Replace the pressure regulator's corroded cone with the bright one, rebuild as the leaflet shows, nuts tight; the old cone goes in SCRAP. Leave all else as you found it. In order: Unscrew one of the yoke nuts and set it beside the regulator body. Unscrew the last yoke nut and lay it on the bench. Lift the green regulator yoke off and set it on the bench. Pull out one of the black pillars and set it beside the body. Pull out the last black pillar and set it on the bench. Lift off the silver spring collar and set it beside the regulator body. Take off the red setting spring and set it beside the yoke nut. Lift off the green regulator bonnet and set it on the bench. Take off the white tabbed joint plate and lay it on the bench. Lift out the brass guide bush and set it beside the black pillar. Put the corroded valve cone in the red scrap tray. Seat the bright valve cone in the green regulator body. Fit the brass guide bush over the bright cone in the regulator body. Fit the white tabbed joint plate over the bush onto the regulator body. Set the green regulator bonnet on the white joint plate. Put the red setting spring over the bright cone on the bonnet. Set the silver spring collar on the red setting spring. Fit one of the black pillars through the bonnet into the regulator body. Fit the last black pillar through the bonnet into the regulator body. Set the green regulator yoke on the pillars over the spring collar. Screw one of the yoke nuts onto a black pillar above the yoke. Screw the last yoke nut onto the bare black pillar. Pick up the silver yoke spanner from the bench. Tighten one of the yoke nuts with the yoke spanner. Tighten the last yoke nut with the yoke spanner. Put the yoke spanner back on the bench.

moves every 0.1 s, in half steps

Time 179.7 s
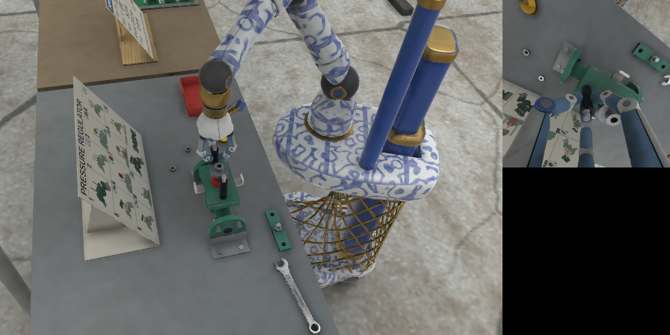C549 R492717451500600500527500404015t500485647i514508646m487508646e537634517

R500414500
R500406500t500506497i494497497m507496496
R497422509
R492452528
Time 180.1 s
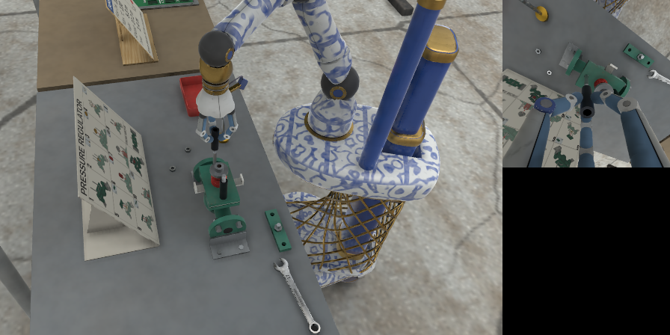C549 R492699452500600499527500404015t500485647i514508646m487508646e542631517

R486490553i493497497m507496497e513492527
R479524577
R478552585
R479570583
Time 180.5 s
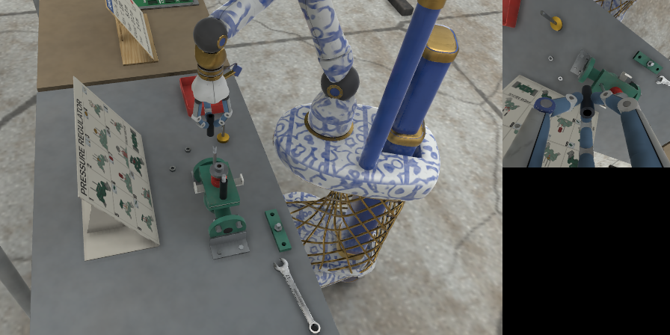C549 R488703467500600499527499404015t500486647i514509646m487508646e545630524

R482580573
R483588563
R487594551
R490598541
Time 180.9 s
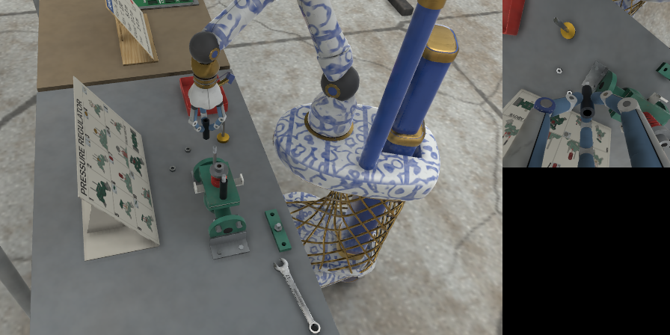C549 R484722480500600499527499404015t500486646i514509646m487508646e543632530

R493602530i494496497m508497496e461528521
R494604521
R497594511
R499576504
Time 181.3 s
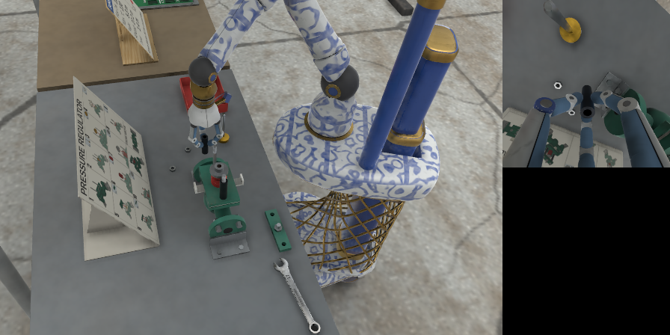C549 R483744485500600500527500404015t500486646i514508646m487508646e533639533

R501554502
R501534502
R500516500i494498498
R500506500
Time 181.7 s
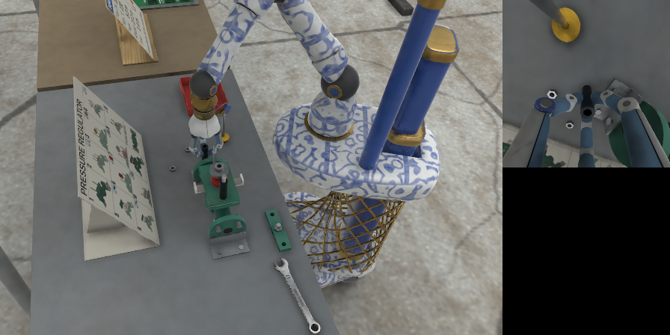C549 R483753486500600500527500404015t500486646i514509646m487508646e529642533

Ri493497497
hold
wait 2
R500498500t500503499i496498498m504498498
R500494500t500501500i499500500m501500500
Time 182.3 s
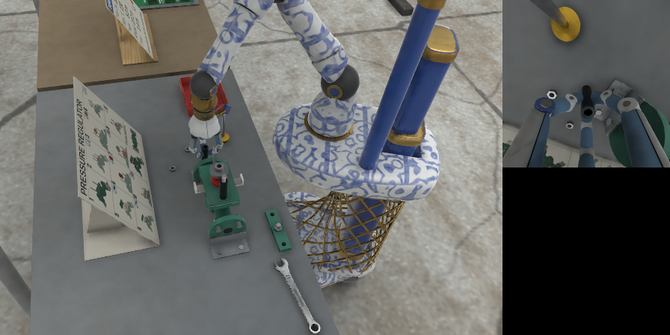C549 R483753486500600500527500404016t500485647i514509646m487509646e529642533

R500486500t500499500i501501500m499500500
R500474500t500498500i502501500m499501500
R500450500500504500500t500497500i502501500m498501500
R502424499500510500500t500497500i502501500m498502500
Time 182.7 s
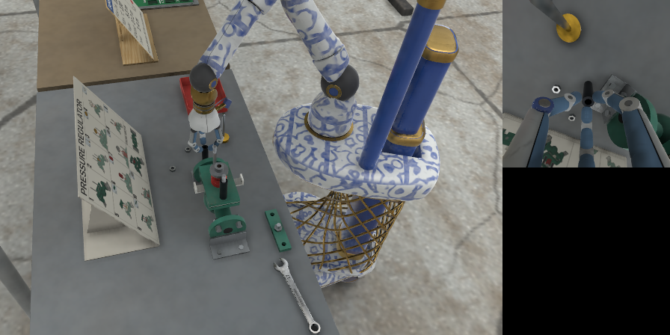C549 R483744486500600500525500403021t500483647i516510647m485510647e532639533

R504406492500522500500t500494500i505502500m495502500
R505398484499532498500t500494500i503501500e548466486
R507396470499538498500m496501500e543470477
R510398459500538500500i501500500e538474468
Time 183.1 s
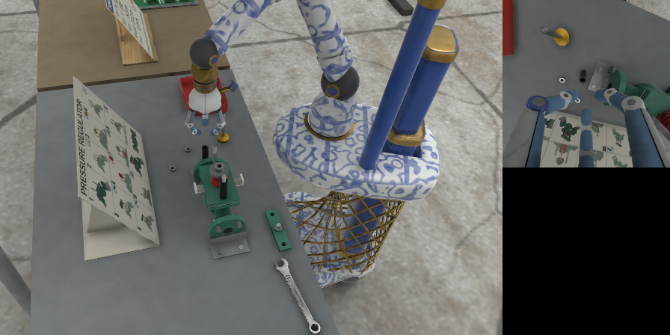C549 R484723481500600500501500400030t500477647i520512647m481511647e543632530

R515406444502538499500
R520416432499538498500
R522428419499538498500
R523438410500538500500
